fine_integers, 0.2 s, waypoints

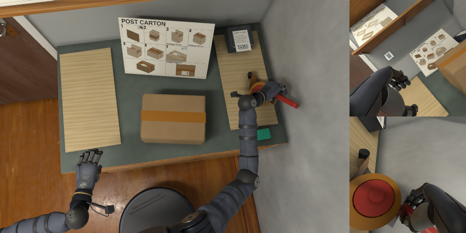R 370 -815 936, -42 -56 -71, 57 -77 27, 16, tips 16 31 124, 22 63 125, 4 61 125, -12 58 120, -27 59 109. L 442 -7 1042, 46 -28 -84, -73 43 -53, 47, tips 15 -16 124, 21 -78 125, 4 -78 125, -12 -78 122, -28 -80 109. Base. Camera 263 -237 2034, 20 -11 -97, -45 -89 0
37009,-81510,93623,24527,6628,-8208,1631,1582,3058,12444,2178,6310,12505,427,6069,12531,-1208,5839,11995,-2702,5884,10900,44197,-667,104159,-13730,24179,-7027,4666,1485,-1604,12430,2099,-7768,12544,397,-7772,12537,-1215,-7845,12176,-2778,-8031,10914,0,0,0

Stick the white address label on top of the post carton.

36779,-80617,91733,26254,4999,-6725,126,1374,5809,11385,2072,4848,11990,466,5210,12206,-1184,5585,11909,-2708,5876,10902,44192,-602,104163,-13738,24180,-7041,4697,1496,-1625,12428,2095,-7805,12538,401,-7745,12530,-1212,-7866,12174,-2703,-7973,10918,-1,-4,1
